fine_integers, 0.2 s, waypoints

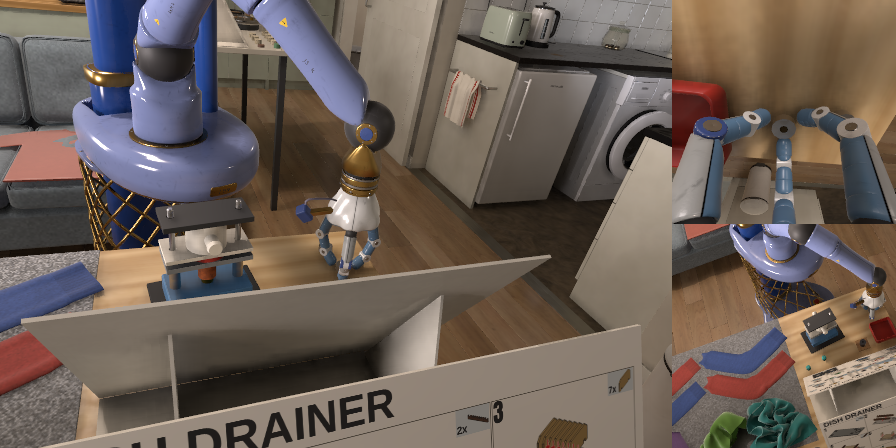R 537 98 814, -1 -1 -100, -71 70 0, 33, tips 0 -25 146, 21 12 146, -20 12 145. Base. Camera 980 -381 1285, -61 61 -52, 65 75 12
53703,9834,81395,12023,-28882,161,3251,0,-2485,14596,2107,1237,14603,-2031,1177,14549,0,0,0

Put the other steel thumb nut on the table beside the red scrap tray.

53668,9804,82020,12031,-28833,137,2381,0,-1891,14449,1420,845,14306,-1433,829,14352,19,8,0
